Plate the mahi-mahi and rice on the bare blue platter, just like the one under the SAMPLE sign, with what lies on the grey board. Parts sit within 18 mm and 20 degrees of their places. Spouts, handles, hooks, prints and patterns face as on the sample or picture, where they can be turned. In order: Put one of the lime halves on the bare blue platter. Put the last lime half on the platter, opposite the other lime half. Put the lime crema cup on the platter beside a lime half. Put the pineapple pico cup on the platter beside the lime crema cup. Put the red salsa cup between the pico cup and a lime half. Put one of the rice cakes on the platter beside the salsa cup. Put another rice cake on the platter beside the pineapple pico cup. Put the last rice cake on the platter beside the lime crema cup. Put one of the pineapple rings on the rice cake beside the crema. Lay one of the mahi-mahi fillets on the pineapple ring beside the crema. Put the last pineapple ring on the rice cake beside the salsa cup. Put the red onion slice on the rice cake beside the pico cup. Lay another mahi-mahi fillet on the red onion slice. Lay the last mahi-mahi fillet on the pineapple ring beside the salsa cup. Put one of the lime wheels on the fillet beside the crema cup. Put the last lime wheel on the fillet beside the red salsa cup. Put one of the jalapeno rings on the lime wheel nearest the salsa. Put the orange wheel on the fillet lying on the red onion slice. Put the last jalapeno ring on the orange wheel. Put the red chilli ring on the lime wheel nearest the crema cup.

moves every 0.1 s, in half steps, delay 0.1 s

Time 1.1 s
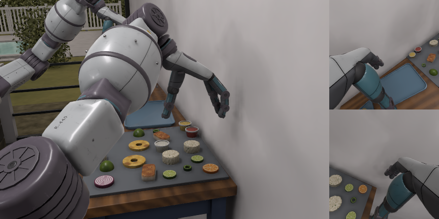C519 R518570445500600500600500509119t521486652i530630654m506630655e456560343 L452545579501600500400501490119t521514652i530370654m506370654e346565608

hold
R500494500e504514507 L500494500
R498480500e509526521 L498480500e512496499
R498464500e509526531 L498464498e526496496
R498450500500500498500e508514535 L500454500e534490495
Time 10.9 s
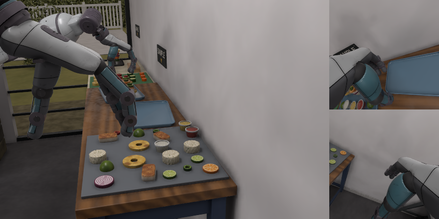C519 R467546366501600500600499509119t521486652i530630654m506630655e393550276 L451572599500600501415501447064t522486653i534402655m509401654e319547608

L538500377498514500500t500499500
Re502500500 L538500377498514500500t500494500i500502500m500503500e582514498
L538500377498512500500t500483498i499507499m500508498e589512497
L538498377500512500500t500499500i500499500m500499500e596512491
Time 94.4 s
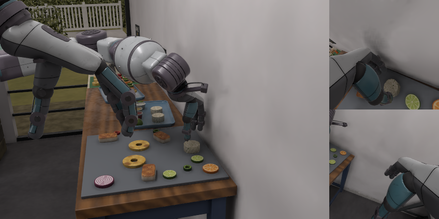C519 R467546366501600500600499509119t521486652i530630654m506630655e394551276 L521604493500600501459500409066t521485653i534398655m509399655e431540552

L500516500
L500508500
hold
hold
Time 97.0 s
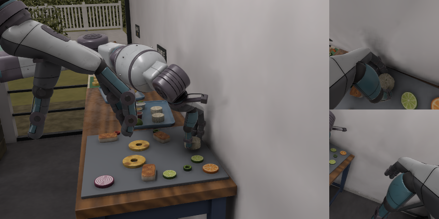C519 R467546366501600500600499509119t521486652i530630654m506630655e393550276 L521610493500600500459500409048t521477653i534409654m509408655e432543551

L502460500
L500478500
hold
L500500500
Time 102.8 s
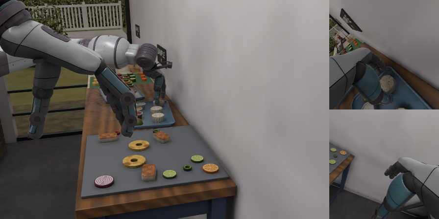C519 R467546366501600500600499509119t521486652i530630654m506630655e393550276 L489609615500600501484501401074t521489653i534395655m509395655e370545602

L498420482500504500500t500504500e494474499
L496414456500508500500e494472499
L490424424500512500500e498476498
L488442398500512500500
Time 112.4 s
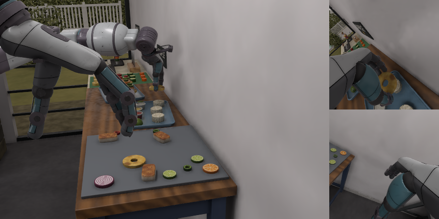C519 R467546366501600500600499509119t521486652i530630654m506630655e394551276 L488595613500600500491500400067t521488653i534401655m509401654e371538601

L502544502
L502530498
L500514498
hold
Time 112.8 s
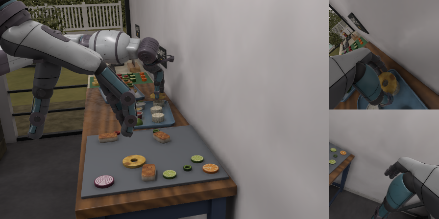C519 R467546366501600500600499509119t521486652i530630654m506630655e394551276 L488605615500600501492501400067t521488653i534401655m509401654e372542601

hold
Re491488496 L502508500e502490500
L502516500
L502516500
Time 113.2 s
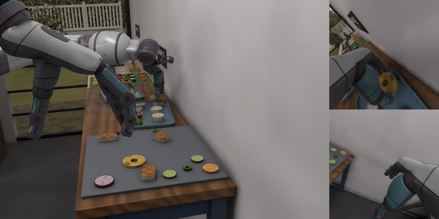C519 R467546366501600500600499509119t521486652i530630654m506630655e393550276 L488606615500600501492501400067t521488653i534401655m509401654e372541601

L498516500t499498500m500501500
L502506500t500499500
L500504500t500501500i500499500m500499500
hold
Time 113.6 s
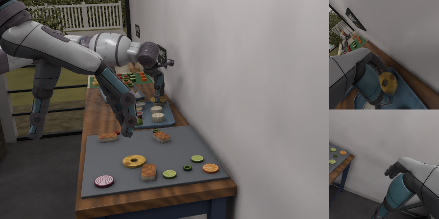C519 R467546366501600500600499509119t521486652i530630654m506630655e392549276 L489609615500600501492501400067t521488653i534401655m509400654e372542601

Lt500501500i500498500m500499500
Lt500501500m500499500
Lt500504500i500494500m500494500
Lt500505500i500493500m500493500
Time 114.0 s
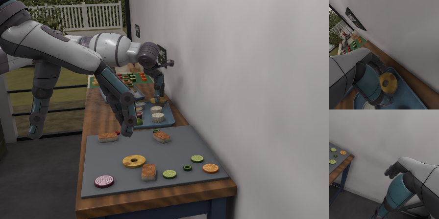C519 R467546366501600500600499509119t521486652i530630654m506630655e392549276 L488609615500600501492501400070t521490653i534399655m509399654e372542601

L500498500t500501500i500497500m500496500
L500492500t500502500i500496500m500496500
L500484500
L500474498t501500500
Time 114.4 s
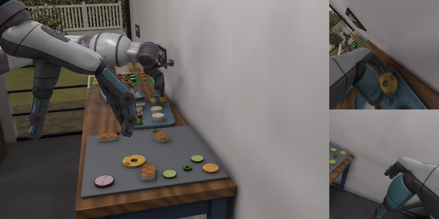C519 R467546366501600500600499509119t521486652i530630654m506630655e392549276 L488608615500600501492501400080t521493653i534393655m509393654e372542601

L501464496500504500500
L501454494500512500500
L499448486500520500500
L498442474498530500500e473486508
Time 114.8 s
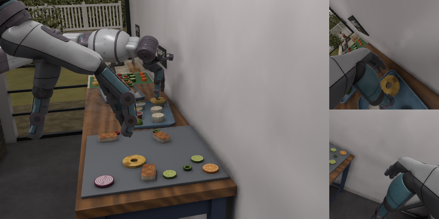C519 R467546366501600500600499509119t521486652i530630654m506630655e392549276 L489601614500600501488501401082t522493653i534391655m509391654e371540601

L499442457498538500500e471486508
L500452443500540500500e469490509
L497468431500540500500e473496508
Re502504502 L500480424498538500500e480496504
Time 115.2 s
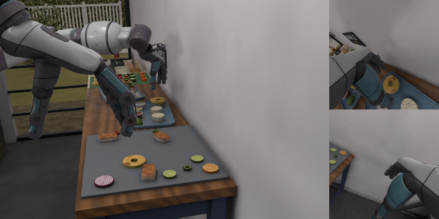C519 R467546366501600500600499509119t521486652i530630654m506630655e392549276 L488590606500600501463501407082t522493653i534390655m509391654e365538603

L500490424498538500500e484498503
L499496422498538500500
L499498422498540500500
L497500423498540500500
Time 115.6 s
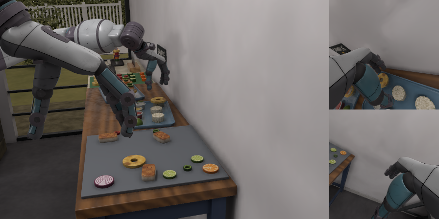C519 R467546366501600500600499509119t521486652i530630654m506630655e393550276 L488587590500600501438501421082t522493653i534390655m509391654e361537604

L497502423498538500500
L499504422498538500500e498498500
L499502422498540500500e498496500
L499500422498540500500e500498500
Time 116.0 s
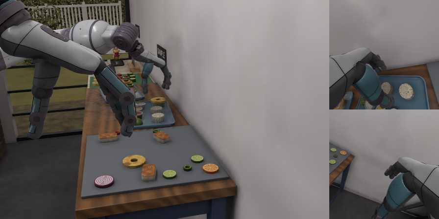C519 R467546366501600500600499509119t521486652i530630654m506630655e393550276 L488587573500600502418501442082t522493653i534390655m509391654e360538604

L497502421496538501500e502498500
L499502422498538500500
L501502422498540500500
L499504422498540500500
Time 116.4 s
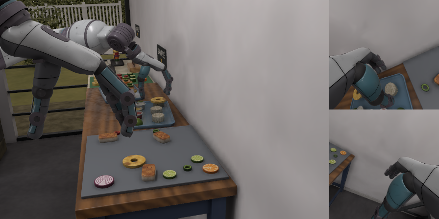C519 R467546366501600500600499509119t521486652i530630654m506630655e392549276 L487586557501600501405501468082t522493653i534390655m509391654e361537604

L499502420498538500500
L499500420496538501500e519494494
L499500422496540501500e523488491
L499500422498540500500
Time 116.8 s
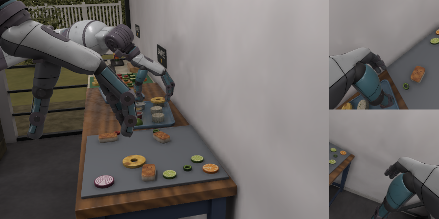C519 R467546366501600500600499509119t521486652i530630654m506630655e392549276 L487587540501600501400501496082t522493653i534390655m509391654e365537603

L499502422498538500500
L499502422498538500500
L499502422498540500500
L499500422498540500500e537490484
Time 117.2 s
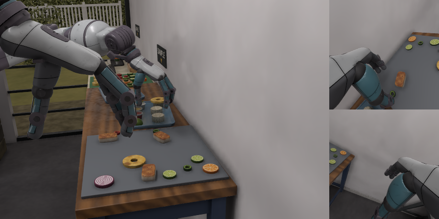C519 R467546366501600500600499509119t521486652i530630654m506630655e392549276 L487587523501600501403501525082t522493653i534390655m509391654e371536600

L499500422498538500500
L499500422498538500500
L499500422498538500500
L499500422498540502500e550494475
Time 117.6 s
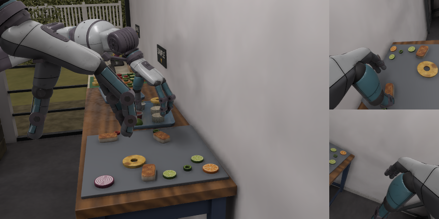C519 R467546366501600500600499509119t521486652i530630654m506630655e393549276 L487587506501600500415501552082t522493653i534390655m509391654e380534597

L499500422498540502500e551494472
L499500420498538500500e553500470
L499502420498538500500e554502468
L499500422500538500500e557500463
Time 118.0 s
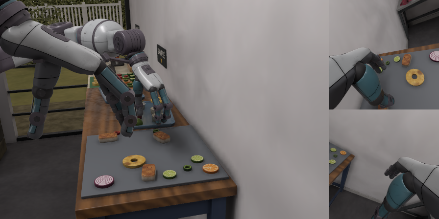C519 R467546366501600500600499509119t521486652i530630654m506630655e392549276 L486587490500600500433500574082t522493653i534390655m509391654e391534591

L499500422500540500500e559506460
L499506422498540500500e558512458
L500510424498538500500e560512454
L498520427500538500500e560518454
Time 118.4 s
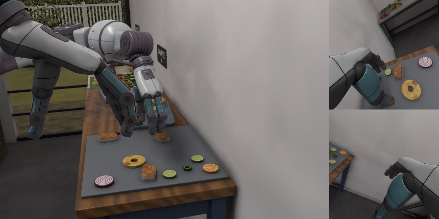C519 R467546366501600500600499509119t521486652i530630654m506630655e392549276 L486587473501600500458501591082t522493653i534390655m509391654e403534582

L499530431500540500500e559526450
L499546441498540502500e553536453
L500554453498534502500e546538457
L499558469500526500500e529538473
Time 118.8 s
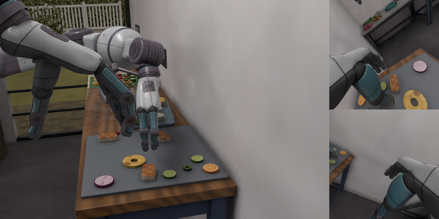C519 R467546366501600500600499509119t521486652i530630654m506630655e392549276 L486593458500600500485500599082t522493653i534390655m509391654e416540572

L499546484500518500500e517530484
L499524494e508514492
hold
hold
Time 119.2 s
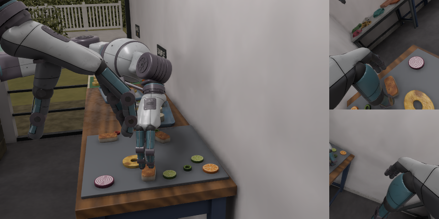C519 R467546366501600500600499509119t521486652i530630654m506630655e393549276 L486603454500600500499500600082t522493653i534390655m509391654e420546567

hold
L500514500
L500528500
L500530500
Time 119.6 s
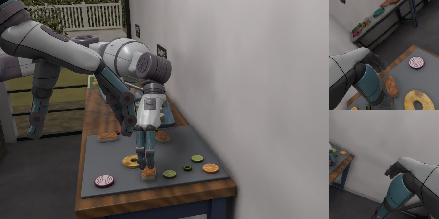C519 R467546366501600500600499509119t521486652i530630654m506630655e393550276 L486603454500600500499500600082t522493653i534390655m509391654e420546567

L500520500
L500510500
hold
hold
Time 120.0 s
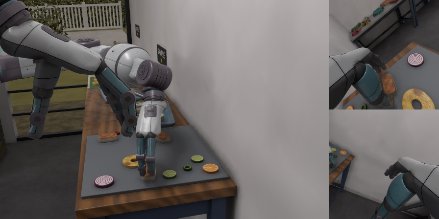C519 R467546366501600500600499509119t521486652i530630654m506630655e393550276 L486608454500600500499500600082t522493653i534390655m509391654e420549567

L500516498
L500532498t500498500m500502500e500510500
L500534498t500495500i500503499m500505500e500512500
L500522500e500508500
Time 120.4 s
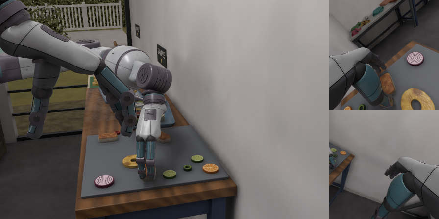C519 R467546366501600500600499509119t521486652i530630654m506630655e392549276 L486611453500600500499500600082t522493653i534390655m509391654e421550567

L500512500i500504500
L500502500t500498500i500501500
Lt500496500i499502500m500502500
Lt500499500m500501500
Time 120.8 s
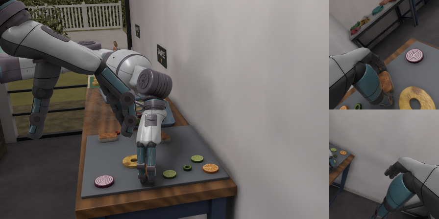C519 R467546366501600500600499509119t521486652i530630654m506630655e392549276 L486615453500600500499500600073t522488653i534395655m509395654e421551567

Lt500497500i500503500m500502500
Li500503500m500503500
Lt499496500i500505500m500505500
Lt499499500i500501500m500501500
Lt500497500i500501500m500501500
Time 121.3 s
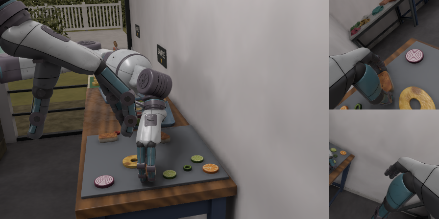C519 R467546366501600500600499509119t521486652i530630654m506630655e392549276 L486614453500600500499500600066t522485653i533399654m509399654e421551567

hold
L500494500t500496500i500502500m500502500
L500486500
L500472500
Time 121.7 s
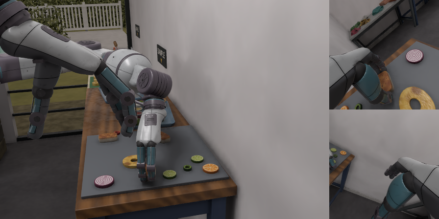C519 R467546366501600500600499509119t521486652i530630654m506630655e392549276 L486614453500600500499500600065t521484653i533399654m509399655e421551567

L500464500
L500460500
L500466500e497480503
L500478500e502484498
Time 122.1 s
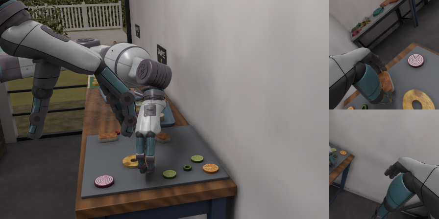C519 R467546366501600500600499509119t521486652i530630654m506630655e392549276 L486606453500600500499500600064t521484653i534400654m509399655e420548567

Le500494500
hold
hold
L500492500
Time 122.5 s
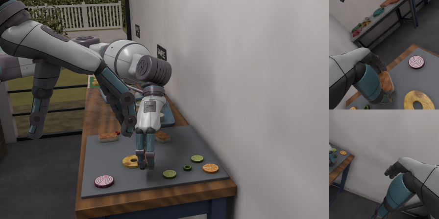C519 R467546366501600500600499509119t521486652i530630654m506630655e392549276 L486604453500600500499500600064t521484653i534400654m509399655e420546567

L500484500
L501472504500494498500
L500466508500484500500
L500456516500472500500t501497500e475462524
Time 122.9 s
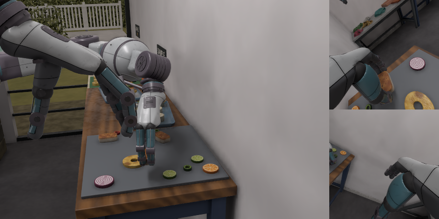C519 R467546366501600500600499509119t521486652i530630654m506630655e392549276 L486600454500600500496500600064t521484653i534400654m509399655e420545568

L499452525500464500500e468456530
L501452541500462498500e459458538
L500460555500462500500e450470544
L502466565500462500500e446474545
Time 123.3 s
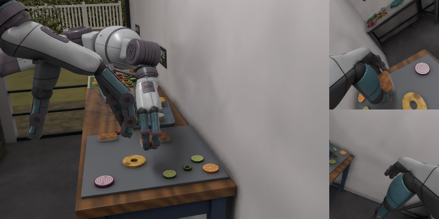C519 R467546366501600500600499509119t521486652i530630654m506630655e392549276 L486591460500600500471500596065t522484653i534400654m509399655e413537574

L501482571500462500500e442478545
L502492573500462500500
L502494573500462500500
L502496573500462500500
